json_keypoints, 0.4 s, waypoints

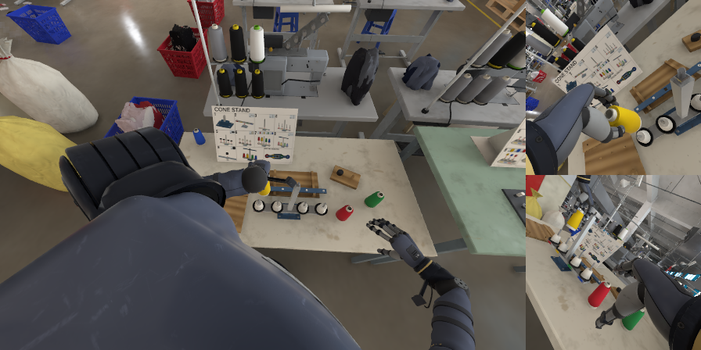R 493 -154 167, 12 59 -80, 20 77 60, 96, tips 15 -12 123, 21 106 124, 4 106 125, -13 107 122, -28 104 102. L 346 281 254, 0 0 -100, -80 -60 0, 37, tips 15 -18 125, 24 -70 125, 6 -71 125, -10 -42 56, -22 -42 51. Base. Head 44 60. Camera 98 46 889, 36 35 -87, 70 -72 0
{"right": {"points": [478.7, -224.2, 262.9, 481.0, -198.6, 132.1, 504.5, -108.7, 201.6], "thumb": [15.0, -12.0, 123.1], "index": [21.1, 105.7, 124.2], "middle": [4.0, 106.3, 125.3], "ring": [-12.5, 106.7, 121.6], "little": [-28.1, 104.4, 102.2]}, "left": {"points": [346.2, 280.9, 374.1, 323.0, 264.2, 254.1, 368.8, 298.4, 254.1], "thumb": [15.3, -18.5, 124.7], "index": [23.7, -70.4, 125.4], "middle": [6.2, -71.0, 125.5], "ring": [-10.0, -41.9, 56.1], "little": [-21.8, -42.1, 50.7]}, "base": [0.0, 0.0, 0.000], "head": [0.769, 1.048]}

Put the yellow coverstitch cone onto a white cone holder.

{"right": {"points": [478.5, -224.2, 263.1, 480.8, -198.5, 132.4, 504.3, -108.7, 201.9], "thumb": [14.9, -12.0, 123.1], "ring": [-12.6, 106.7, 121.6]}, "left": {"points": [364.8, 218.8, 359.5, 346.4, 207.4, 239.5, 383.0, 229.1, 239.4], "thumb": [16.3, -35.2, 121.6], "index": [22.8, -62.7, 124.0], "middle": [6.1, -63.6, 123.3], "ring": [-10.2, -42.1, 56.0], "little": [-21.3, -41.8, 50.7]}, "base": [0.1, 0.1, 0.000], "head": [0.767, 1.047]}
